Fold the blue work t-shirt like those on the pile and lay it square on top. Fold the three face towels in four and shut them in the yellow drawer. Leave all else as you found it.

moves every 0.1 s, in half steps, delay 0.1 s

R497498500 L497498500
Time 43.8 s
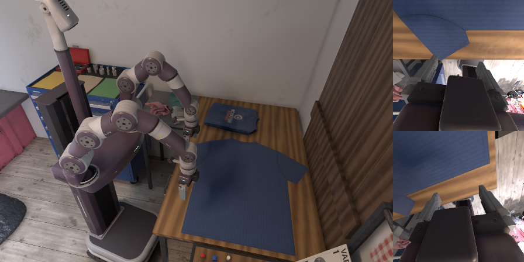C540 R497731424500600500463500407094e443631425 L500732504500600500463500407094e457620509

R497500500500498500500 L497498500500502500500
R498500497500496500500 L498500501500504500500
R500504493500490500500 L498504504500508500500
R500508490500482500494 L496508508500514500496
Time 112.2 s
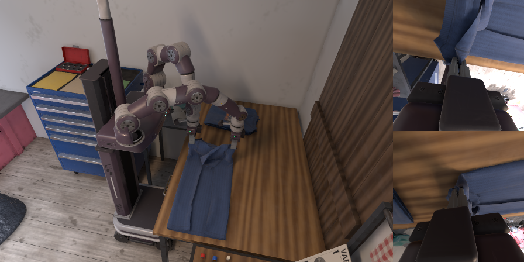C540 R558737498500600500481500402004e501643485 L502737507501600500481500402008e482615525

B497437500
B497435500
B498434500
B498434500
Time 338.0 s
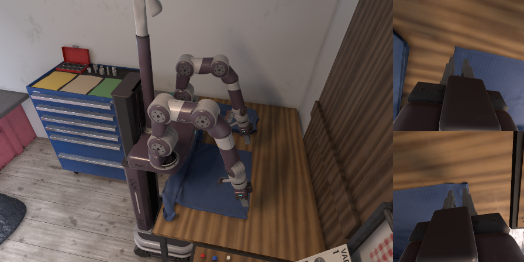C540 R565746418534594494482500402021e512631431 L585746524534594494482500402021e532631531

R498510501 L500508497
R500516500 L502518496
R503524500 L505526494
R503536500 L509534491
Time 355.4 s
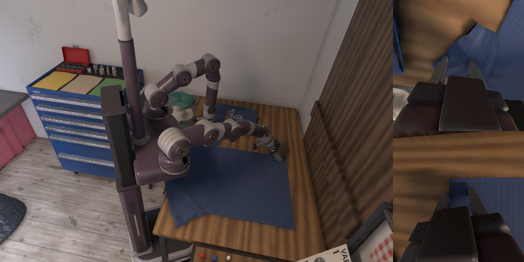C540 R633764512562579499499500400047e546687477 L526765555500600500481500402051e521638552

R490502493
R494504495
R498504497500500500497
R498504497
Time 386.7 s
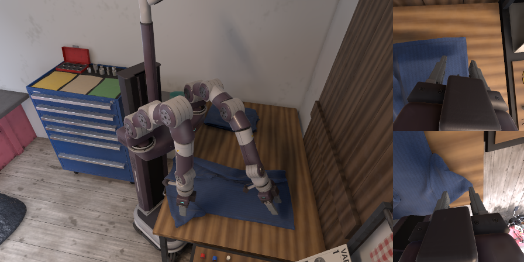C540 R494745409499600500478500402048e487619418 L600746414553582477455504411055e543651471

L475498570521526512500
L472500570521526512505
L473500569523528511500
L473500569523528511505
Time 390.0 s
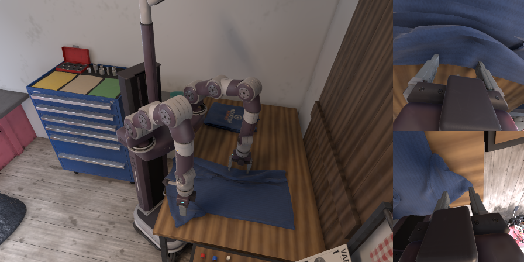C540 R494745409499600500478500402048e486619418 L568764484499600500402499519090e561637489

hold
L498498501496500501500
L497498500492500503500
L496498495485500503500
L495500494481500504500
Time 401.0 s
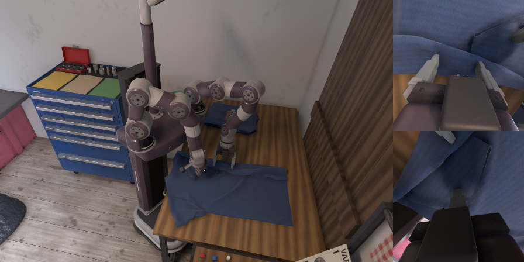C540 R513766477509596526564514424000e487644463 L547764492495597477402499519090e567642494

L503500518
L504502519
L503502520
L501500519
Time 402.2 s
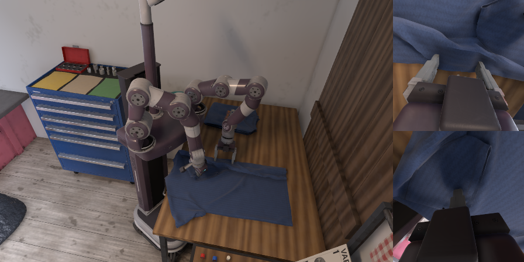C540 R513766477509596526564514424000e487644463 L549765502495597477402499519090e575645506

R497496500 L498490501500500500497
R497482500500502500500 L500478503500498500500
R496462498497504500500 L501456502
R494446495497504502510 L503440500499496498495
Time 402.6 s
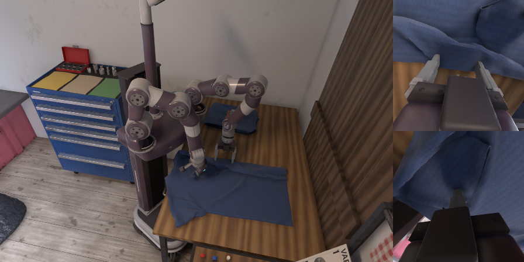C540 R513764477509596526563514424000e486643463 L549763502495597477402499518087e574642507

R492446489497508502506 L508444497499488498496
R491456481495512504500 L515456489497482500496
R490468473495516506500 L524468475496476498500
R487478465496520508511 L533478461494470495494
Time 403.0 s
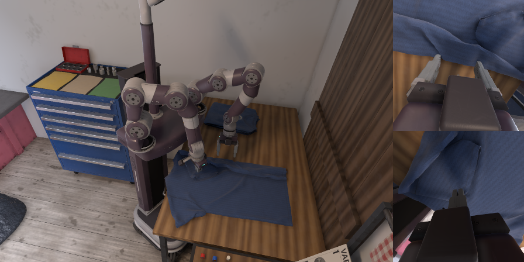C540 R511753474510597522558512420002e485631462 L551752501498597475401500510080e568629510

R484486455498522507500 L541484448492466496500
R481488447496522505506 L547486436492466496496
R479488441495522506500 L550488426492468493500
R478490436495522506505 L553490420492468493496
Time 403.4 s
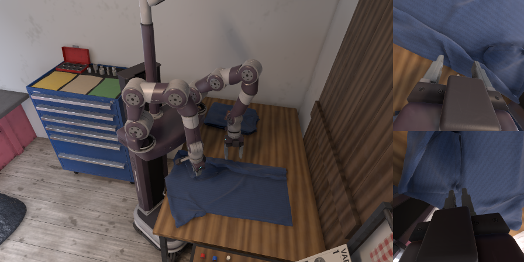C540 R509749465508598518544513411018e485626457 L561748490508595471401503485070e562624504

R477494435495522506500 L556490414494466495500
R479496434495522506505 L557492412494466495495
R478496436493522508500 L554494414492468493500
R479498441493520508505 L552494418492468493497
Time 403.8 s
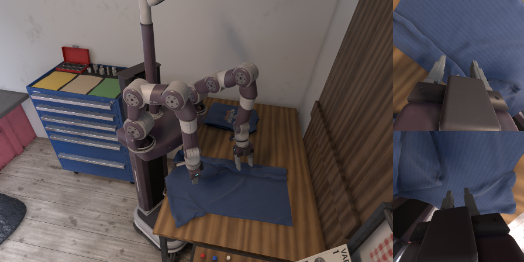C540 R505748450507599514528512405028e485623448 L574746472519594470409506460061e556624494

R482500444495520506500 L550494422492468493500
R482500449495520504503 L545496423491470491497
R484502450495518504500 L542500425489470491500
R484504450494516505504 L542502425489470491500
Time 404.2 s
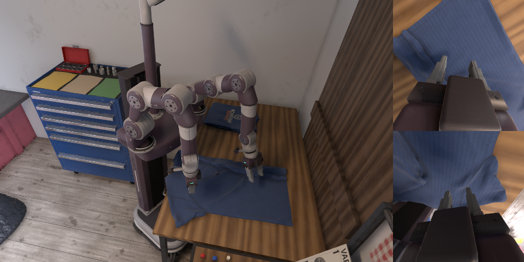C540 R501747438505599510513509401036e486622439 L585746453531591471422507438055e552627486

R486506451494516505500 L542504422490472490500
R487506452495518504504 L541506421490472490495
R486508453494518502500 L542508418490470490500
R486510453494516502503 L539510417491470491497
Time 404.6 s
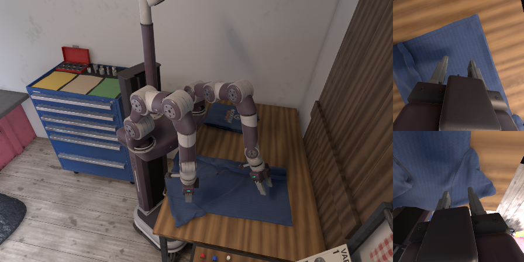C540 R498749427503600506500506400044e487623431 L595747436543586472438506422050e549636477

R486510453495516504500 L538512416491472491500
R488512457495516504500 L536512417490474490500
R490512463494514502500 L530512429491476491500
R492508471494512502503 L523510446494482495500
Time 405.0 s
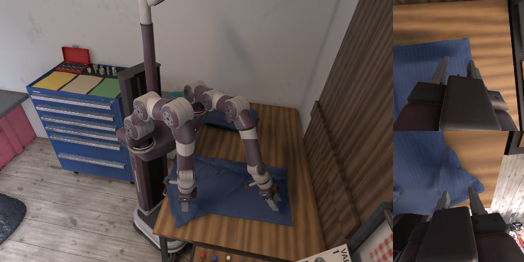C540 R496751416501600503487503401047e488625422 L603750416554581477458503409047e547651469

R494504485 L515506467495488496500
R495502494498504501500 L510504483498494497497
L504502495498498497497
R498500501 L501500502499500498500
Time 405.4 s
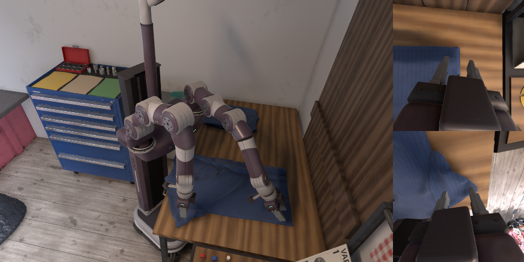C540 R495752411500600501481501402050e488626418 L607751407558579480468500405044e545663466

L501500504
hold
hold
hold
hold
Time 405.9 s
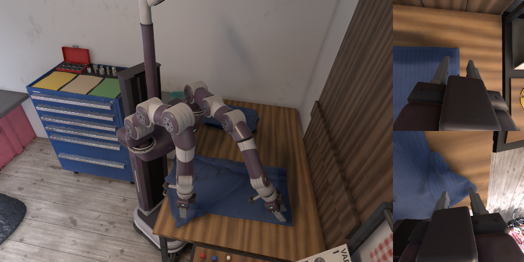C540 R495753411500600500481500402050e488626418 L607752407558579480468500405044e545664466

hold
R499500506
hold
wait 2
R500504503499500498500 L502504503
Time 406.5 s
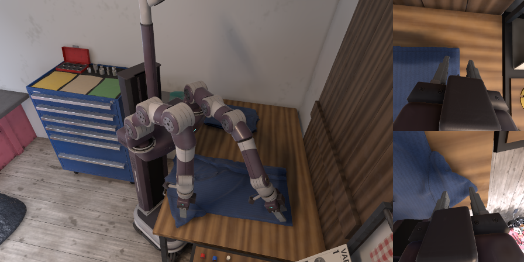C540 R495753411500600500481500402050e488626418 L607752407558579480468500405044e545664466

R498512504 L508512501500498500500
R498524504499500496500 L516522501500496500500
R499534506498500494500 L522532499500496500500
R498538507498500494500 L526536498499496498500
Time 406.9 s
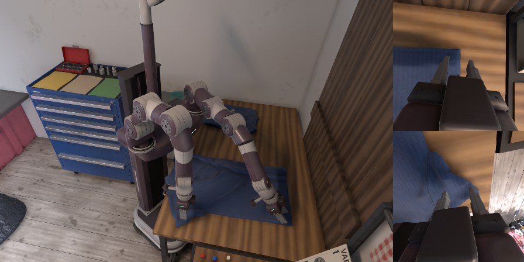C540 R495757411502600500481500402050e486630420 L610756407558579482470500405044e546669466

R498536507498498494500 L526536498499494498500
R496526505498498494500 L520526500
R498516504 L508516501
L501506502
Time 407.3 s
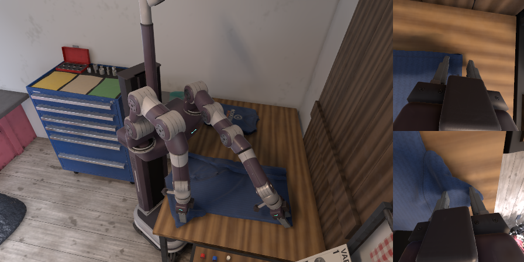C540 R494764412507600499482500402050e481639424 L615763406559579484473501404044e546687469

hold
hold
L500498503
hold
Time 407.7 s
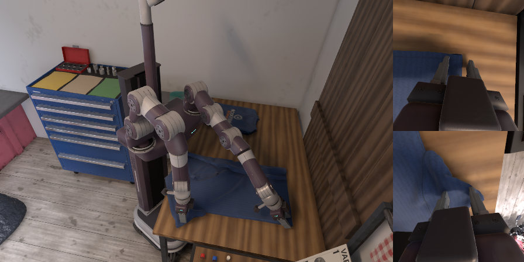C540 R495765412507600499482500402050e480640425 L615764406559579483472500404044e546691469

hold
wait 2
L498496504
hold
hold
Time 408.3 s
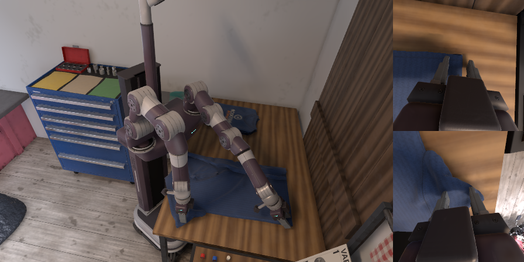C540 R495765412507600499482500402050e480640425 L615764406560579483472500404044e546691470

hold
L498498504
L498502504
L498504504
L499504506
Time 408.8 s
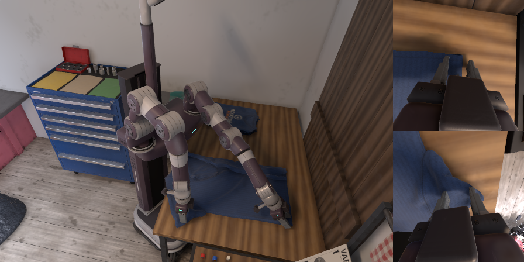C540 R495765412507600499482500402050e480640425 L615764406560579483472500404044e546692470

L496504505
L496504505
hold
hold
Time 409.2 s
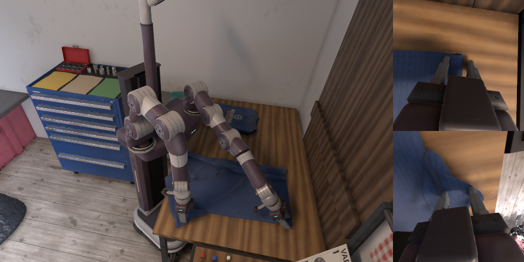C540 R494765412507600499482500402050e480640425 L615765406560578483472500404044e545695470

hold
R500500503
R500502503
R498502501
R498502501
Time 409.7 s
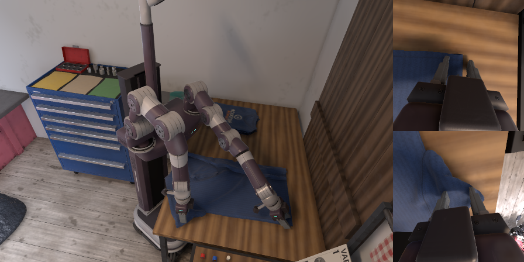C540 R494765412507600499482500402050e480640425 L615765406560578483472501404044e545695470

R500502503
R500504503
hold
R500502503500500500493
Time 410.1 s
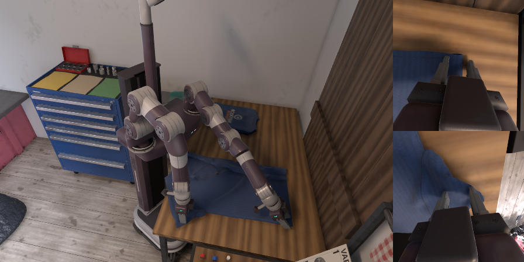C540 R494766412507600499482500402050e480641425 L615765406560578483472501404044e545695470

R501502504
R500502507500500500493
R500502507
R500502507500502500494
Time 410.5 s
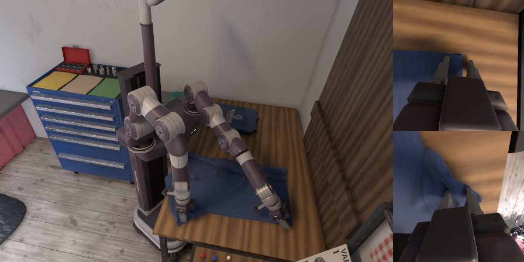C540 R495767413507600498482500402037e480641425 L615765406560578483472501404044e545695470

R500502510
R500502510502500499493
R500502510
R500502510502500499493
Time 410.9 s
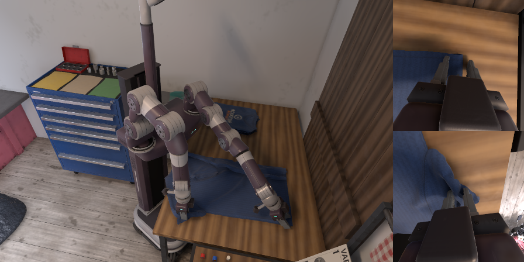C540 R495767414507600498481499402024e480641426 L615765406560578483472501404044e545695470

R500502510
R501502509500500500494
R500502510
R500504510500500500495
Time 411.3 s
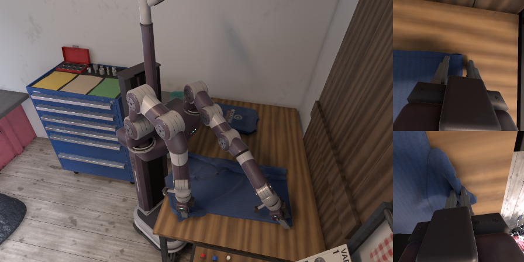C540 R495767416507600498481499402013e480642428 L615765406560578483472501404044e545695470

R500504510
R500502510503500500500
R500502510
R501502509
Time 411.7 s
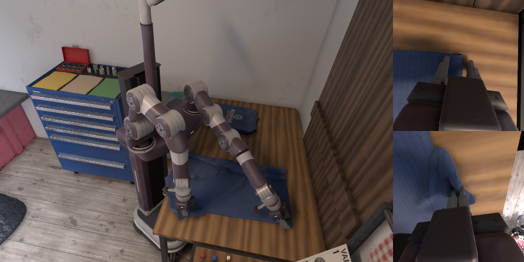C540 R495767417507600498481499402007e480641429 L615765406560578483472500404044e545695470

R500502507
hold
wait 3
L496504505
L496504508
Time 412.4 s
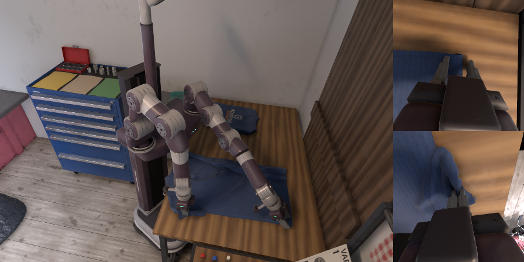C540 R496767418507600498481500402007e481641429 L615765406560578483472501404044e545695470

L495504511498498501460
L497504512498500501460
L497504510500500503470
R500504503 L499504508
